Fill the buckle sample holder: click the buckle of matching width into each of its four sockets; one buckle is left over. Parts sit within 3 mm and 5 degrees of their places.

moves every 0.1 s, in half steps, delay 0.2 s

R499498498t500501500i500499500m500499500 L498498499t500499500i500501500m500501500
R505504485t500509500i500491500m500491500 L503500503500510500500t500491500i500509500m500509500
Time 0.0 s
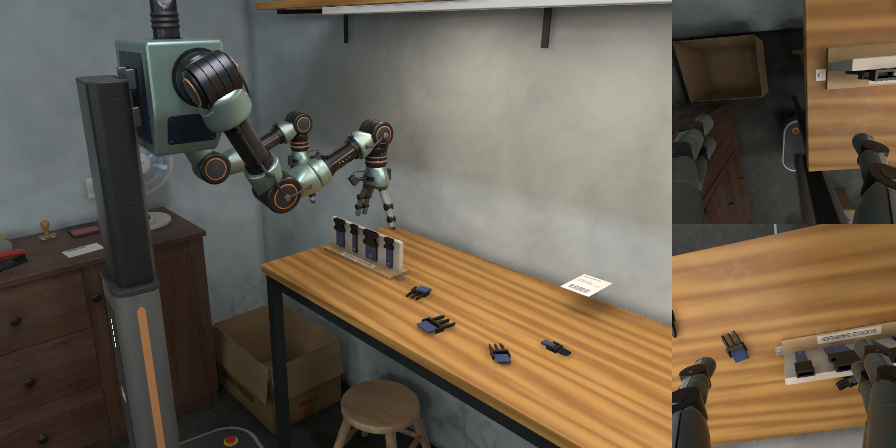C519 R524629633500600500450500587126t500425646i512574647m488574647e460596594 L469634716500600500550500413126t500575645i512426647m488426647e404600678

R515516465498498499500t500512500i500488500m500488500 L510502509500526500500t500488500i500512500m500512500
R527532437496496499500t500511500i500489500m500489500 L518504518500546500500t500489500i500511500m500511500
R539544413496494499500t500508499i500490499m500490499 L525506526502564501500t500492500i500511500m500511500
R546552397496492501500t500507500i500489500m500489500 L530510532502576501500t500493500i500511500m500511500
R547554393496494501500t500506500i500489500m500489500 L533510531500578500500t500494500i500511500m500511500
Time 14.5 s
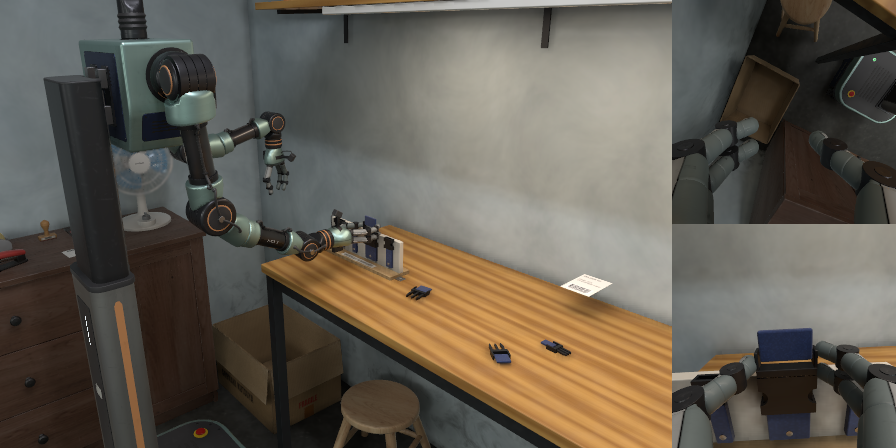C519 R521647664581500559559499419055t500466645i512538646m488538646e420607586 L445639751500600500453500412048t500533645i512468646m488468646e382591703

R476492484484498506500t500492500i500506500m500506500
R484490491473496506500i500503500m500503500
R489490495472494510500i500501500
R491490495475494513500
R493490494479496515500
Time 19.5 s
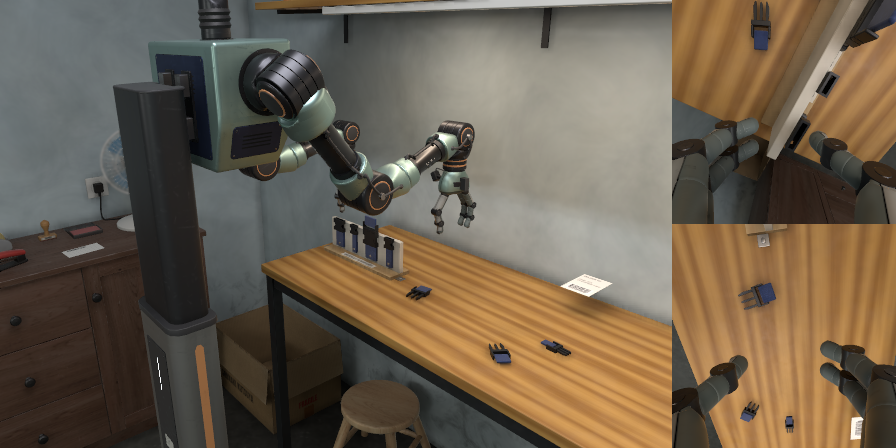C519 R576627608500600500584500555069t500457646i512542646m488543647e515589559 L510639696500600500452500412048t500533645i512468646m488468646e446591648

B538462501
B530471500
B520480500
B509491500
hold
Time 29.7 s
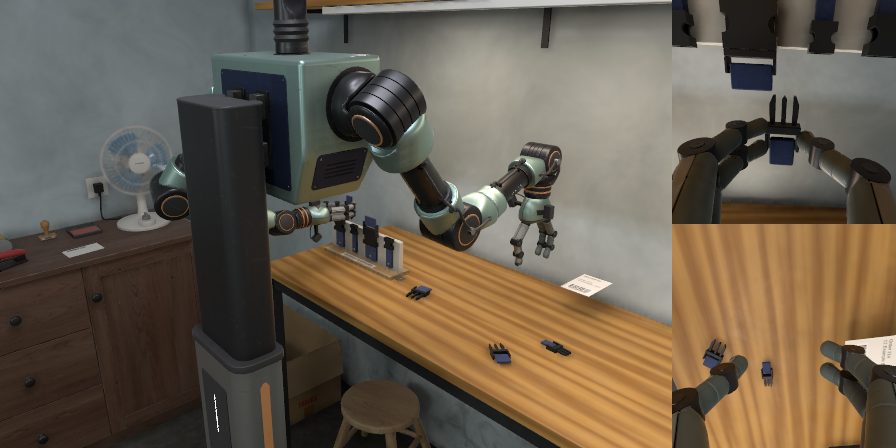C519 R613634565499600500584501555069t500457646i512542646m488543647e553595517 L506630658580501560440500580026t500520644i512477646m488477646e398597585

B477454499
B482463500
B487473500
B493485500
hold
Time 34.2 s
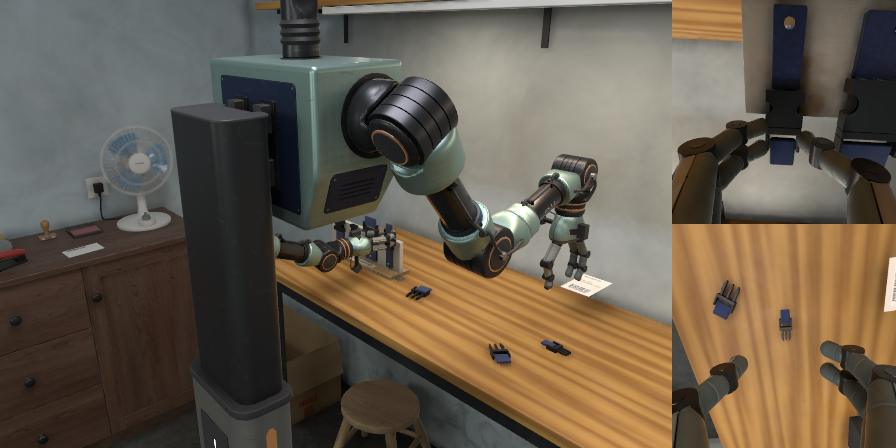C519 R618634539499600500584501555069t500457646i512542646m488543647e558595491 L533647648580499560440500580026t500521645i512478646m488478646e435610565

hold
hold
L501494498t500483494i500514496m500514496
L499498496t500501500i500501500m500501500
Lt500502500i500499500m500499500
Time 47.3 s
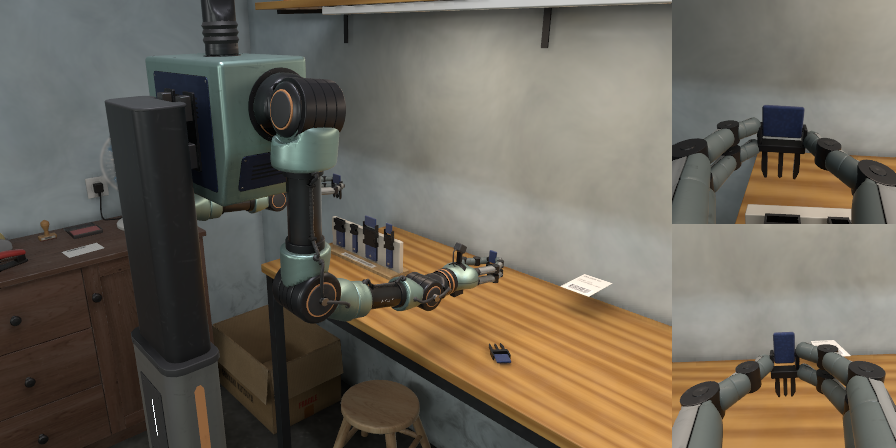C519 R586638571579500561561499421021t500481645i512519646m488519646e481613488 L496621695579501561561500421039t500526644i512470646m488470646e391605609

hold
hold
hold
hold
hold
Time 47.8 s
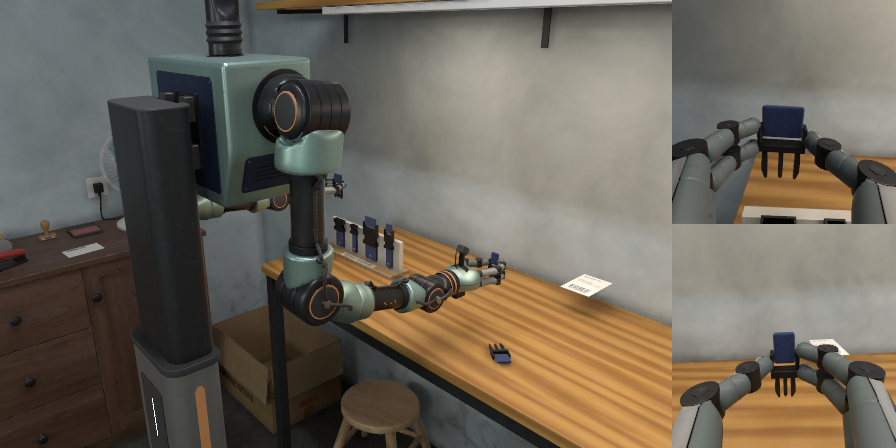C519 R588639569579501561561500421021t500481645i512519646m488519646e481613487 L498621694579501561561500421039t500526644i512470646m488470646e391605608

hold
Lt500469487m500529490
L499498498
L499510498503498503500
L499526496509498505500
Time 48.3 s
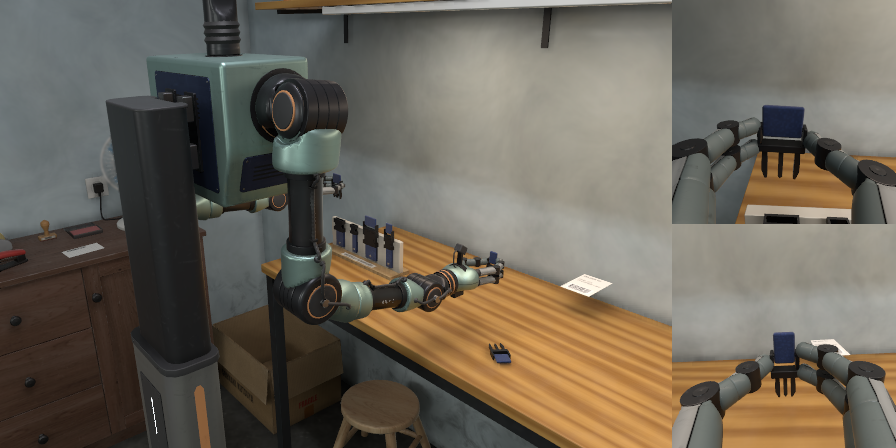C519 R587639569579501561561500421021t500481645i512519646m488519646e481613487 L497621694579501561561500421039t500526644i512470646m488470646e391605609

L502540492509498505500
L505548491
L506550493497500497500
L507548498492500493500
Rt500530485 L504532499493500494500
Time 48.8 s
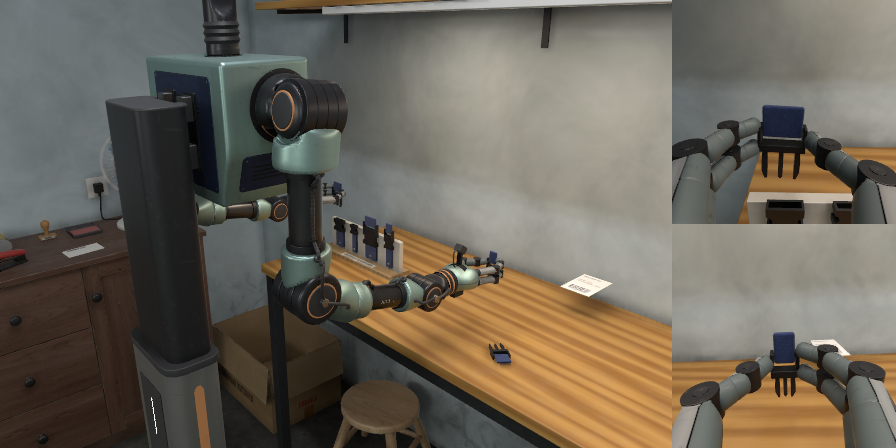C519 R587639569579501561561500421021t500481645i512519646m488519646e481613487 L498629693578500562562506422039t500526644i512470646m488470646e395607606

L502512499497500497500
hold
hold
L497506497
L497514497499498502500
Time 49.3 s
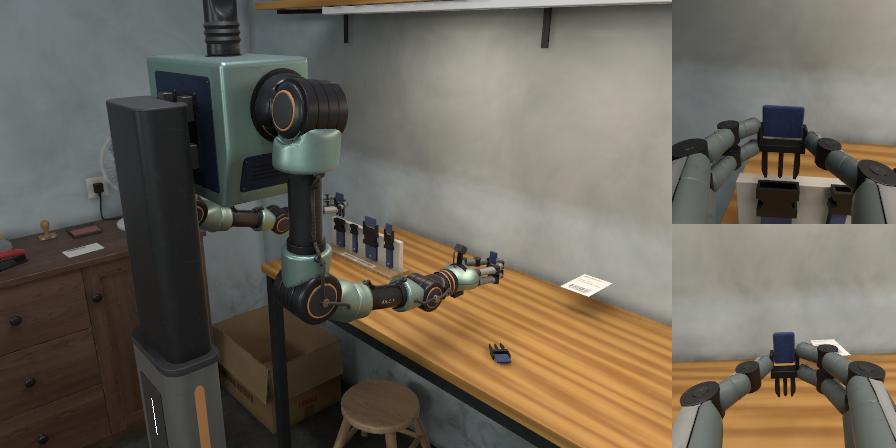C519 R587639570579501561561500421021t500481645i512519646m488519646e481613487 L499636693578500562562500422039t500526644i512470646m488470646e399609605

L496520499
L498522499
L499524498
L499524498
L499524498
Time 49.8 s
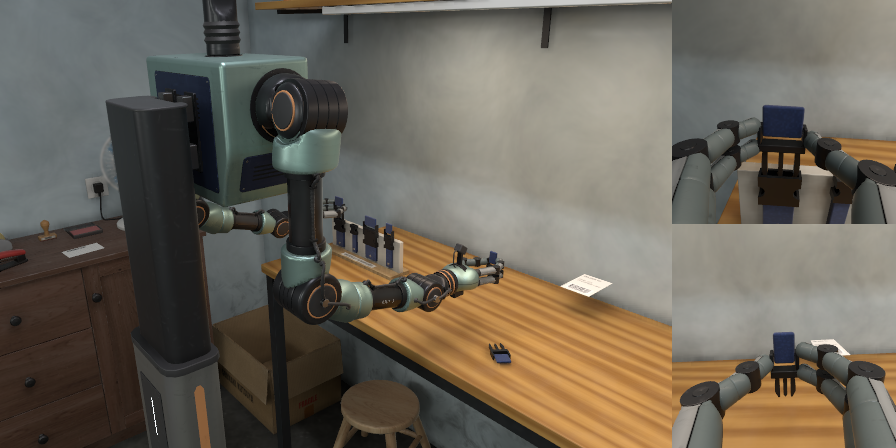C519 R587639569579501561561500421021t500481645i512519646m488519646e481613487 L499640693578501563563500422039t500526644i512470646m488470646e401609605

L499524498
L501524498
L499524498
L499524498
L499530498
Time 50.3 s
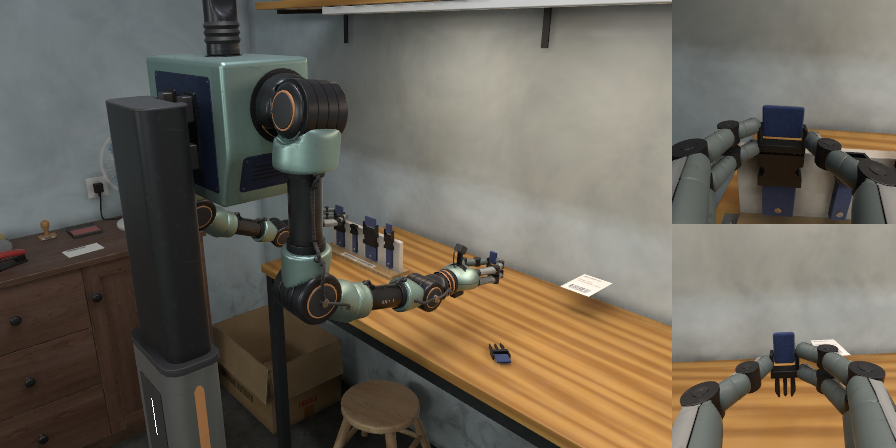C519 R587638569579500561561500421021t500481645i512519646m488519646e481613487 L499647693578500563563500422039t500526644i512470646m488470646e406609605

L499532498t500467485m500528491
L496530499
L496510499
L498490499
L499488498
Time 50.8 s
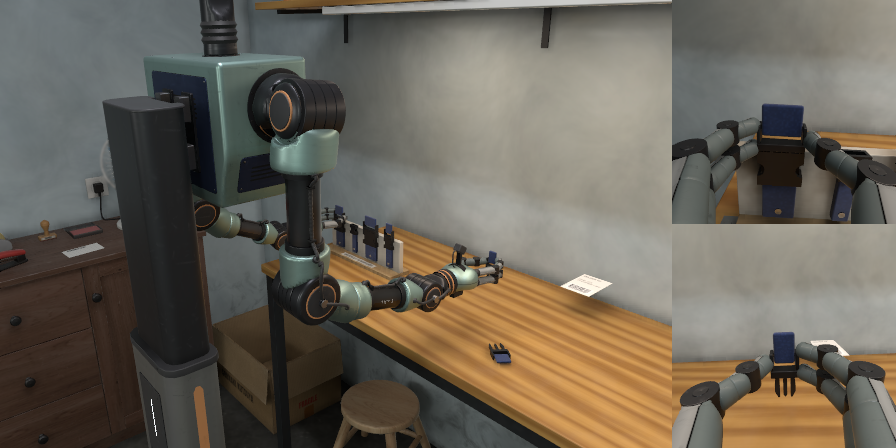C519 R587638569579500561561500421021t500481645i512519646m488519646e481613488 L499647693578498562562500422039t500526644i512470646m488470646e407609606

hold
hold
hold
L501494498t500475490i500521494m500522494
L499496496t500491498i500508499m500508499
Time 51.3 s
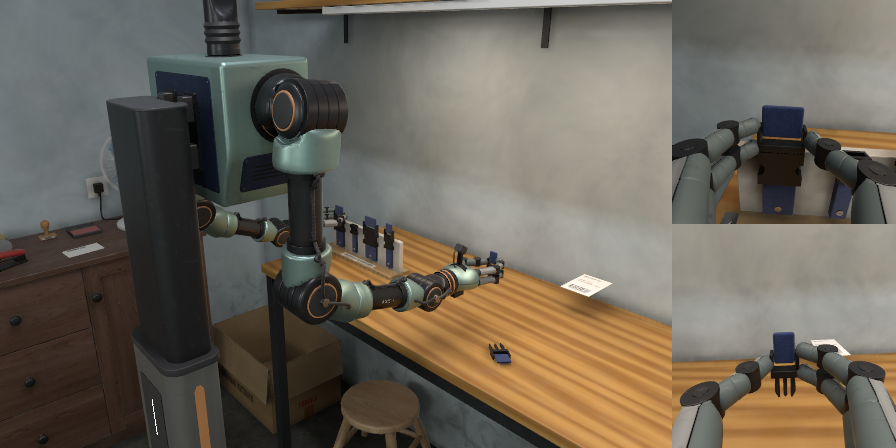C519 R587639570579501561561500421021t500481645i512519646m488519646e481613487 L499647693578501563563500422039t500526644i512470646m488470646e405609605

Lt500501500i500499500m500499500
L494496492t500502500i500498500m500498500
L484496476502504501500t500503500i500497500m500497500
L472496456505506504500t500504500i500497500m500497500
L473492423507504506500t500511501i500491500m500491500
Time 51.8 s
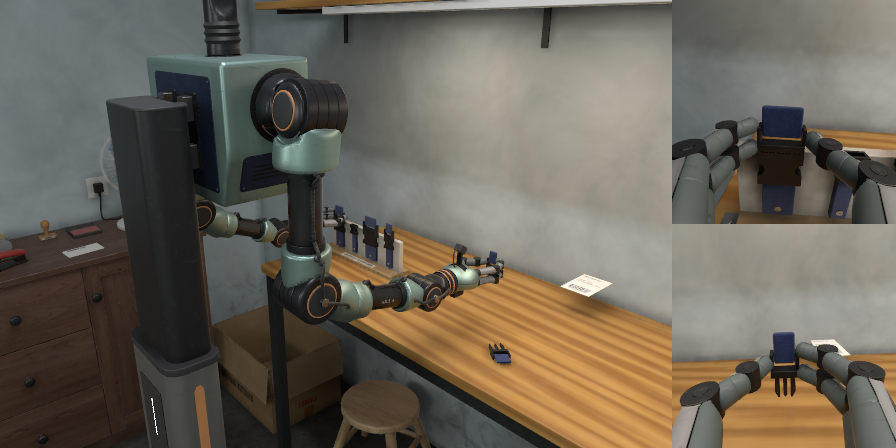C519 R587639570579501561561500421021t500481645i512519646m488519646e481613487 L498647693578500563563500422043t500528645i512468647m488468647e404609604

L485484397505502506500t500511501i500494500m500494500
L505480387502500501500
L516480390497498497500
L519482410495496496500
L515486436495496496500
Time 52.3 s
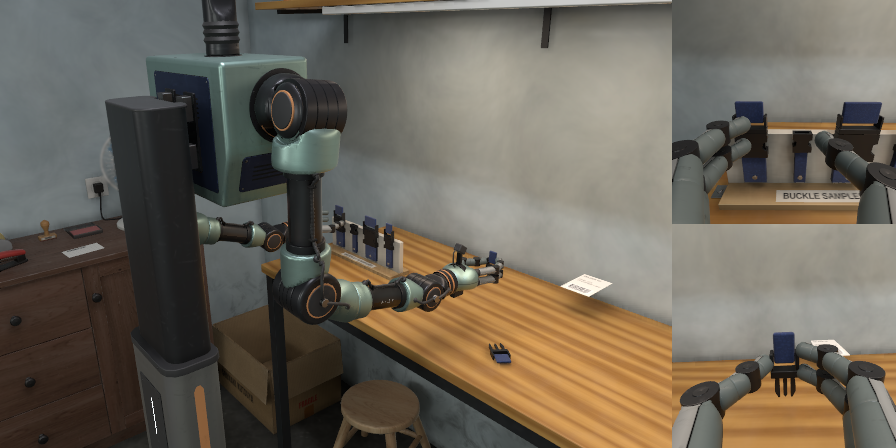C519 R587638569579500561561500421021t500481645i512519646m488519646e481613487 L495644673579501561561505421062t500539646i512460647m488460647e393610590

L507492464t500501500
L500496487499500498500
hold
Rt500530486i500472486m500473487
hold
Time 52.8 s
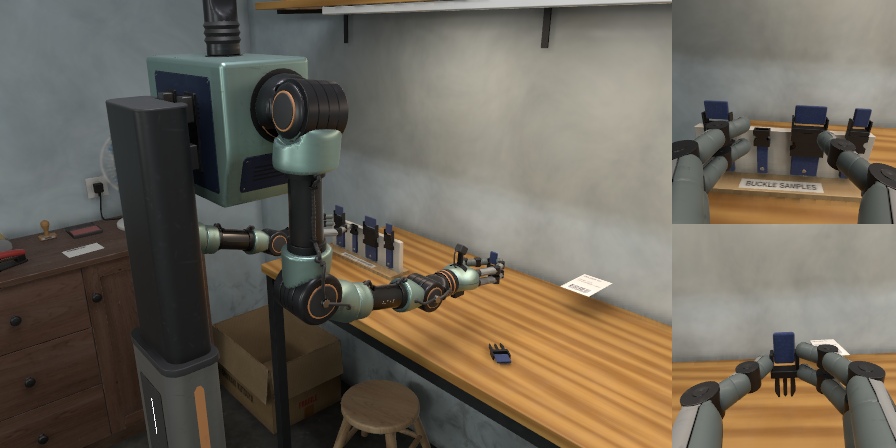C519 R587639569579500561561500421021t500481645i512519646m488519646e481613488 L498642658578501563563500422064t500541646i512460647m488460647e394611577

hold
B500502500
Rt500530486i500475489m500476490 B499507500
Rt500524490i500480492m500481493 B498515500
Rt500523491i500481492m500482493 B497524500
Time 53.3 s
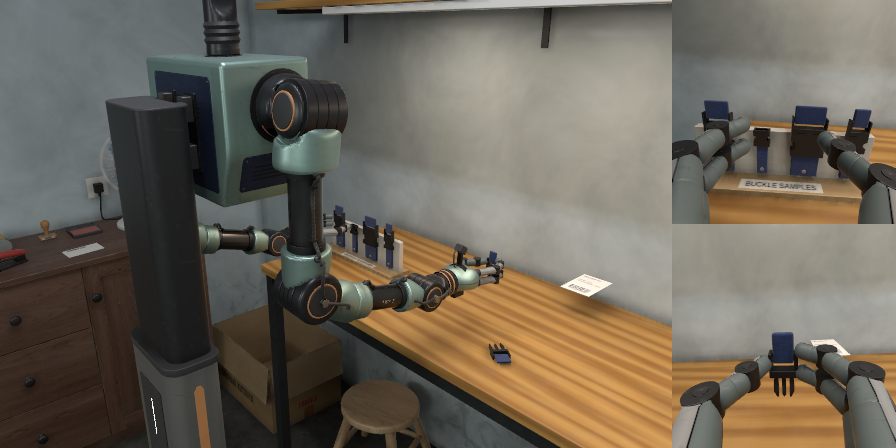C519 R587639569579500561561500421021t500480646i512518645m488518645e481613488 L498642659578501563563500422064t500541646i512460647m488460647e394611577

B497532500
Rt500523490 B496540500
B495547500
B493553500
B493558500
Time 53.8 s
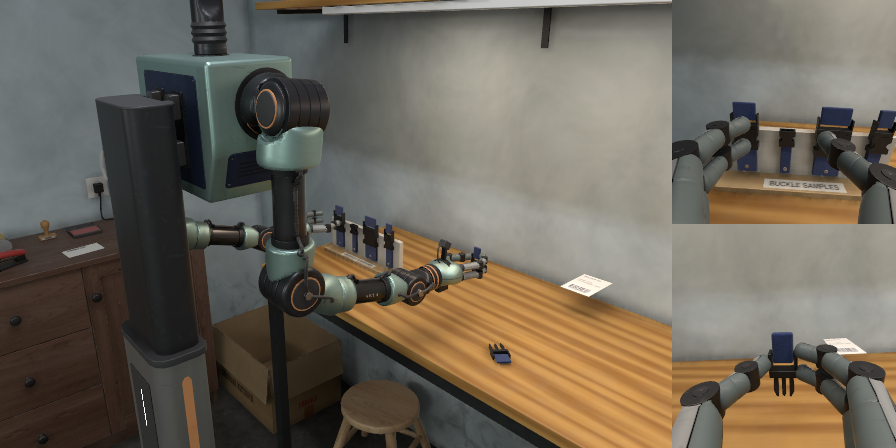C519 R576639581579501561561500421021t500479646i512518645m488518646e468613501 L487642670578501563563500422064t500541646i512460647m488460647e381611590

B493563500
B493567500
B492570500
B492572500
B491573500
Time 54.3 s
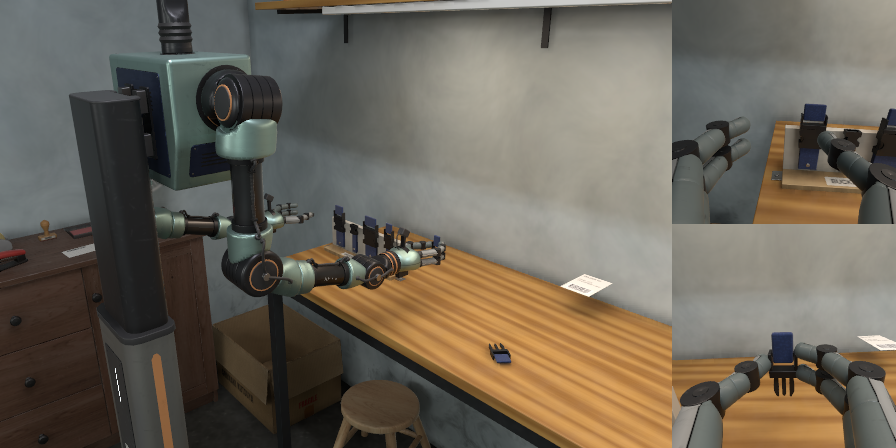C519 R557639601579500561561500421021t500479646i512518645m488518646e450613520 L467641690578501563563500422064t500541646i512460647m488460647e363611609

B491575499
B491573499
B492572500
B492569500
B493564500
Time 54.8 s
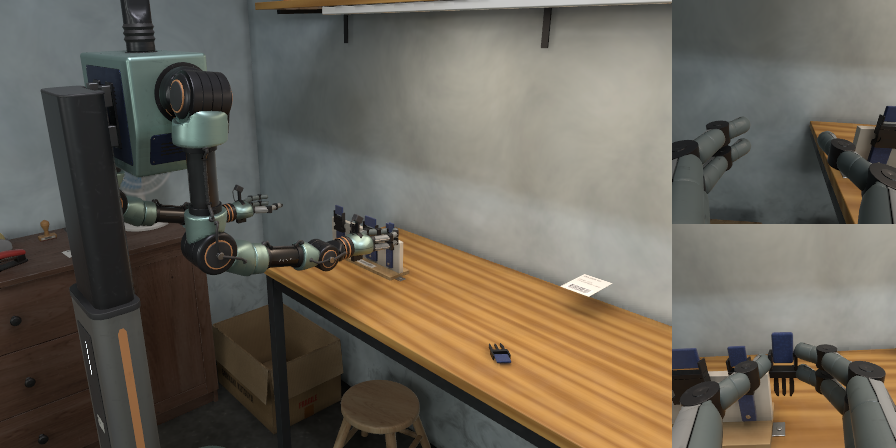C519 R530639629579500561561500421021t500479646i512518645m488518646e424613547 L441642718578501563563500422064t500541646i512460647m488460647e337611637

B493560500
B494555500
L502496494 B494550500
B495543500
B496536500
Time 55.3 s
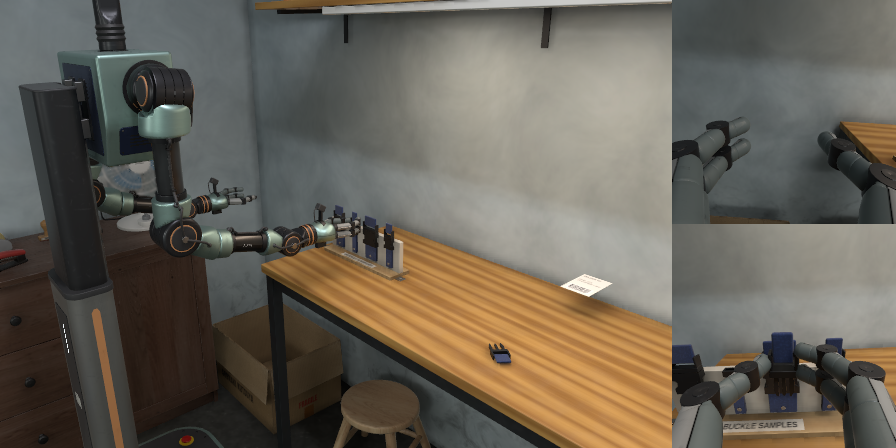C519 R505638655580500561561500420021t500479646i512518645m488518646e397613575 L416642745578501563563500422064t500541646i512460647m488460647e310611664

B497527500
B498519500
B499511500
hold
hold
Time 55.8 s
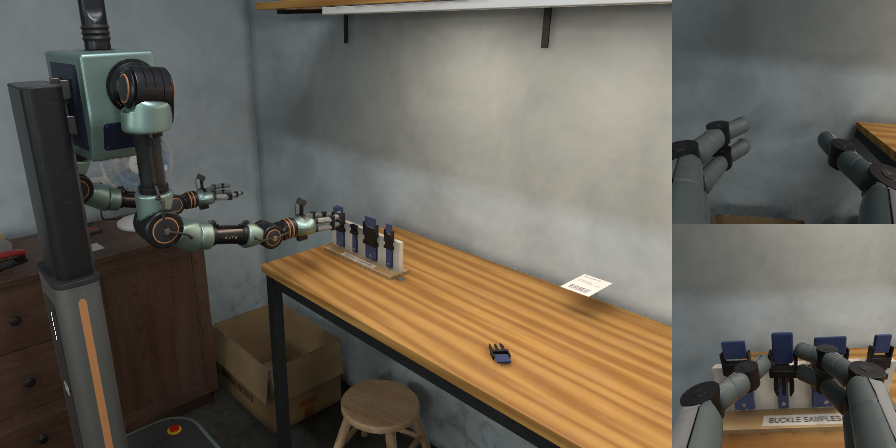C519 R494638666580500561561500420021t500479646i512518645m488518646e389613584 L405642756578501563563500422064t500541646i512460647m488460647e302611673

hold
hold
Rt500524489i500482493m500483493
hold
hold
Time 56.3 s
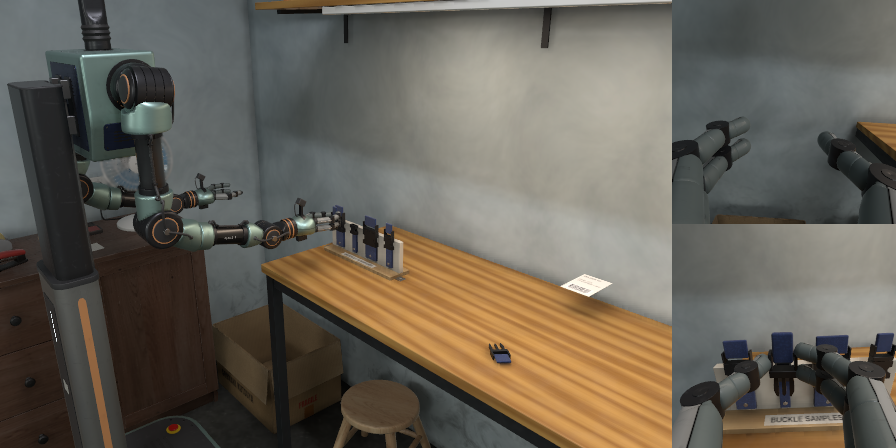C519 R494639666579501561561500421021t500479646i512518645m488518646e388613585 L405642756578501563563500422064t500541646i512460647m488460647e301611674

hold
R514496508
R532494524
R552494541498498499500
R563496548496498499500
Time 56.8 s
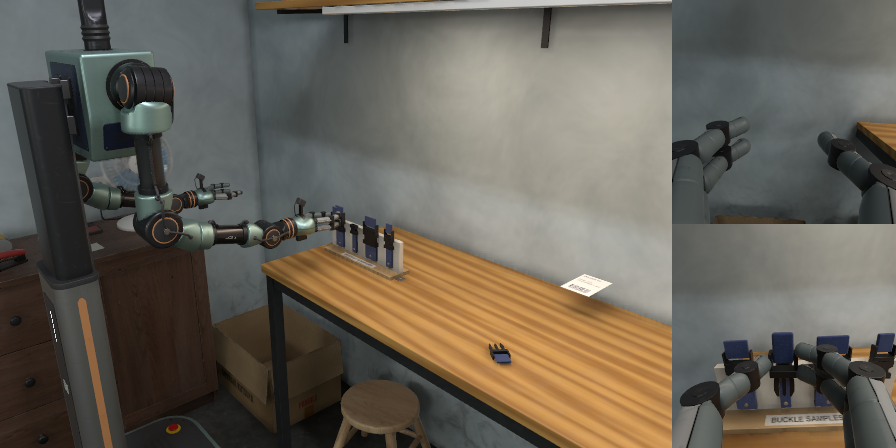C519 R495639667579501561561500421021t500480646i512518645m488518646e389613585 L405642756578501563563500422064t500541646i512460647m488460647e301611674

R556498542t500526488i500480492m500481492
R541500531498498499500t500529486i500478491m500479491
R519502514t500530485i500477490m500478491
hold
hold
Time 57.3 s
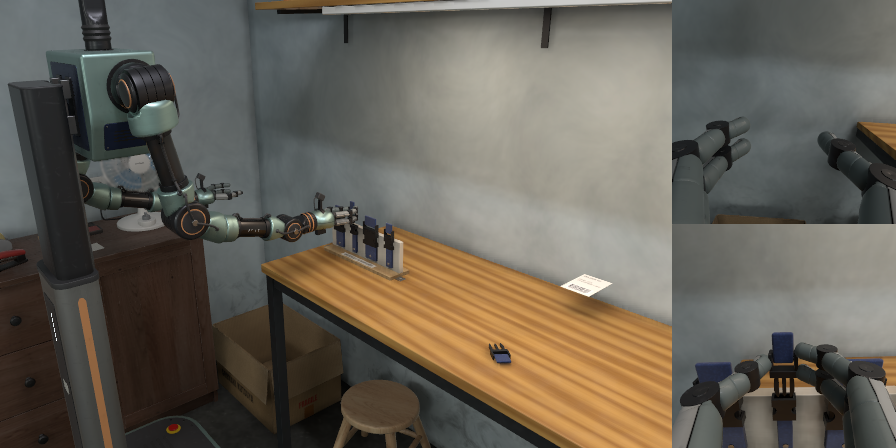C519 R509638678579501562562498421021t500480646i512518645m488518646e403612595 L405642756578501563563500422064t500541646i512460647m488460647e301611674

hold
hold
hold
R498502499501502498500
R496508501
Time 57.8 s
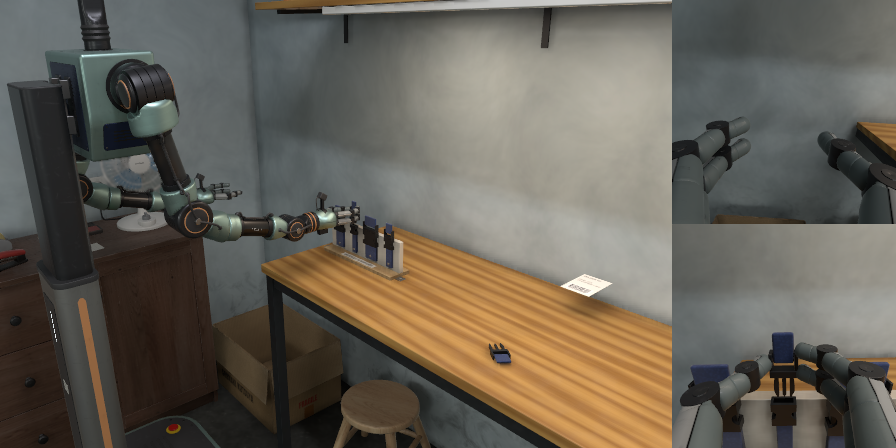C519 R509639678578501562562498422021t500480646i512518645m488518646e404612596 L405642756578501563563500422064t500541646i512460647m488460647e301611674

R496516501501502498500
R498522499t500528486i500478491m500479491
R498526499t500524489i500482493m500483493
R500526500
R498528499
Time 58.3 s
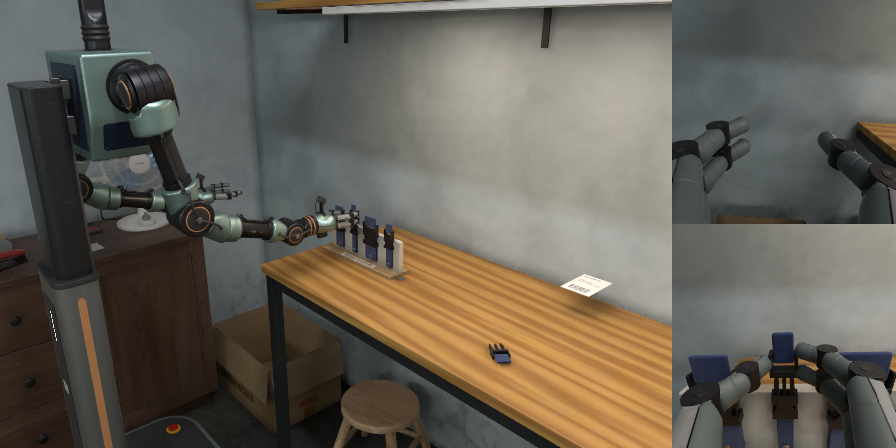C519 R509643679579500561561497421021t500480645i512518645m488518646e406611598 L405642756578501563563500422064t500541646i512460647m488460647e301611674

R499526498
R499524498
R499530498t500527487i500479491m500480492
R499530498t500530485i500476490m500477491
R499526498t500533481i500474489m500475489
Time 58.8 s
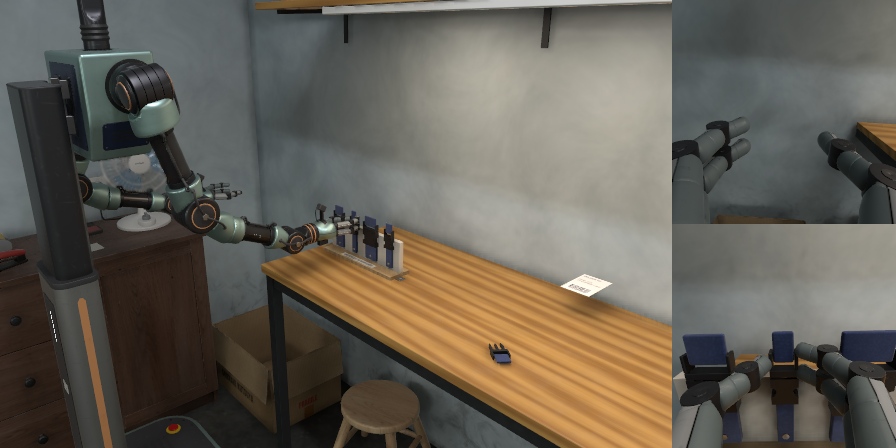C519 R509647679579498561561497421021t500480645i512519646m488518646e409610600 L404641756578501563563500422064t500541646i512460647m488460647e301611674

R499508498
R499490498
R499486498
hold
hold
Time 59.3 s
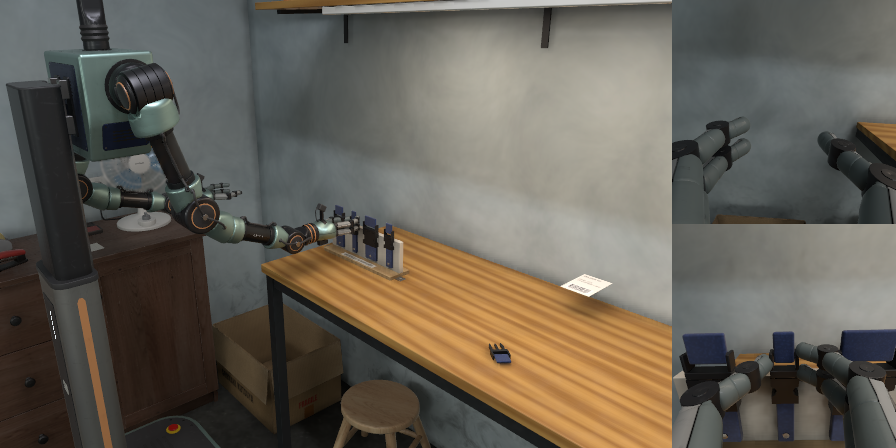C519 R509647679579500561561497421021t500481645i512519646m488519646e407611599 L405642756578501563563500422064t500541646i512460647m488460647e301611674

hold
R501494498t500526488i500480493m500481493
R501498498t500509497i500493498m500493498
R499498498t500499500i500501500m500501500
R495498494t500498500i500502500m500502500
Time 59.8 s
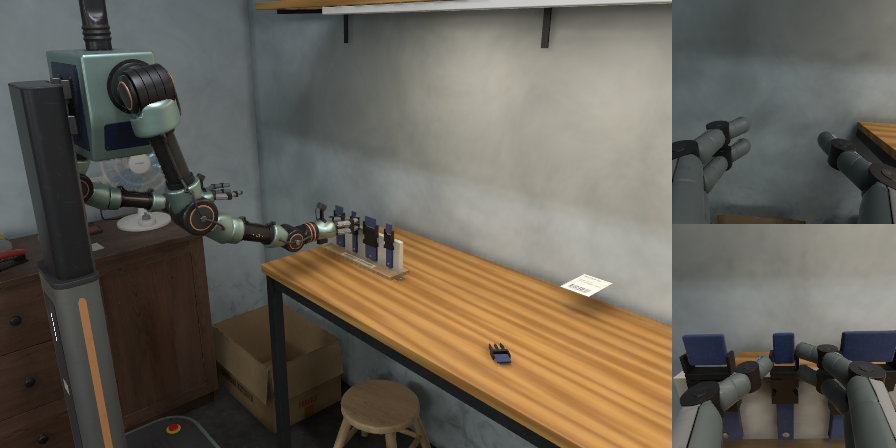C519 R509647679579500561561497421021t500481645i512519646m488519646e407611599 L405642756578501563563500422064t500541646i512460647m488460647e301611674

R482496484t500498500i500503500m500503500
R463496470t500497500i500504500m500504500
R441490455499500502500t500490499i500509500m500509500
R428480447t500491500
R435476451i500507500m500507500
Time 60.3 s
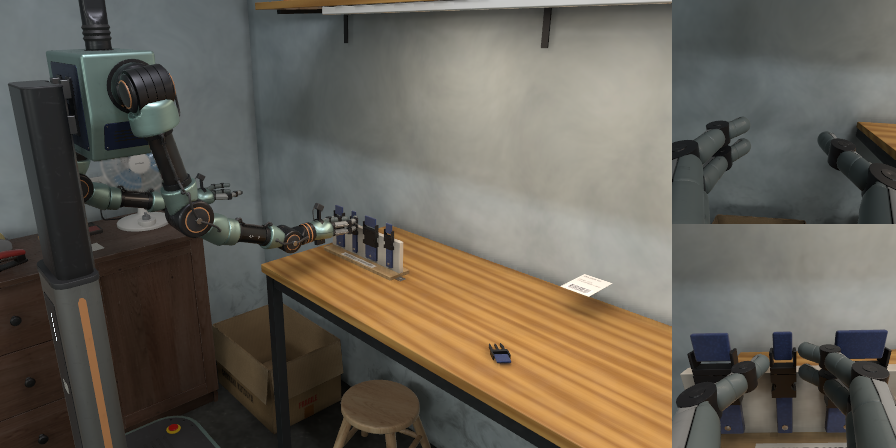C519 R505646675579500561561497421029t500476646i512523646m488523646e399613593 L405642756578501563563500422064t500541646i512460647m488460647e301611674

R453478463500500500500
R477486480
hold
R500498500
hold
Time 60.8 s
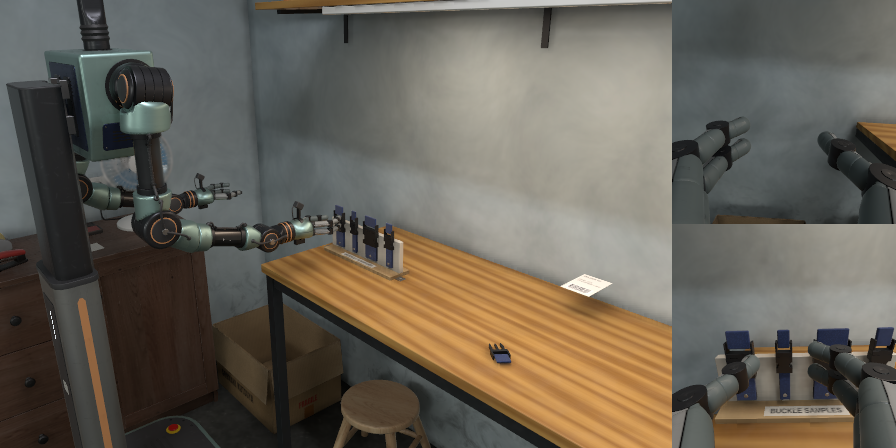C519 R493641666579501561561497421045t500468645i512531646m488531646e387613584 L405641756578501563563500422064t500541646i512460647m488460647e301611674

hold
hold
hold
hold
hold
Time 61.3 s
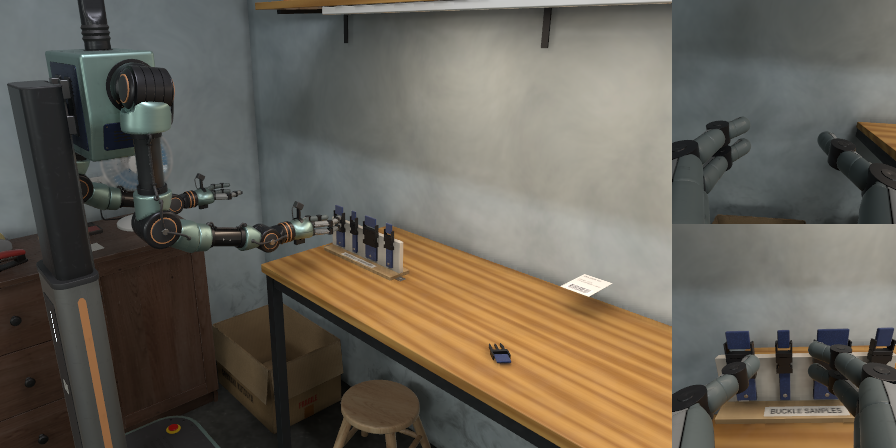C519 R493641666579501561561497421045t500468645i512531646m488531646e387613584 L405642756578501563563500422064t500541646i512460647m488460647e301611674

hold
hold
hold
hold
hold
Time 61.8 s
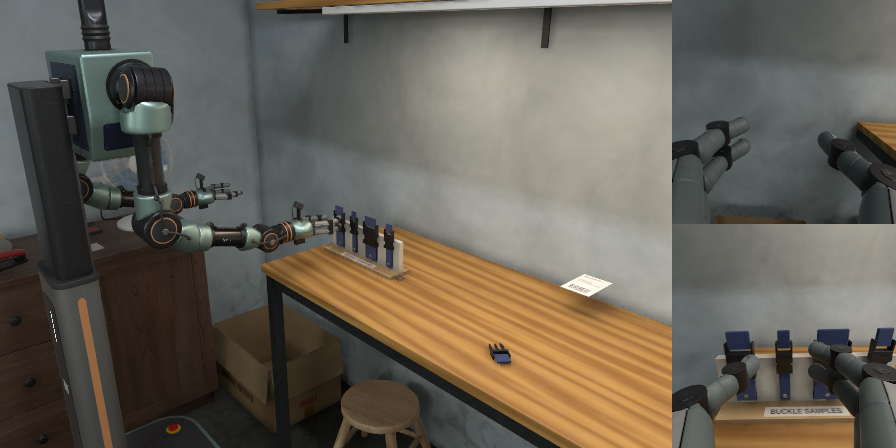C519 R493641666579501561561497421045t500468645i512531646m488531646e387613585 L405642756578501563563500422064t500541646i512460647m488460647e301611674

hold
hold
hold
hold
hold
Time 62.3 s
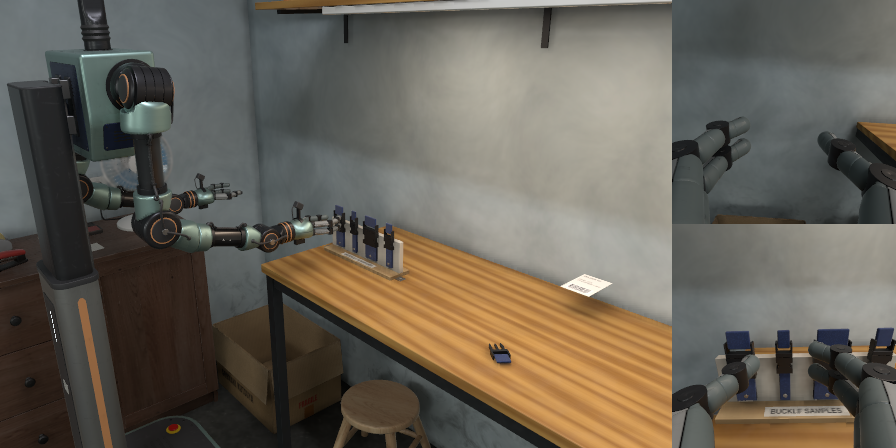C519 R493641666579501561561497421045t500468645i512531646m488531646e387613584 L405642756578501563563500422064t500541646i512460647m488460647e301611674

done
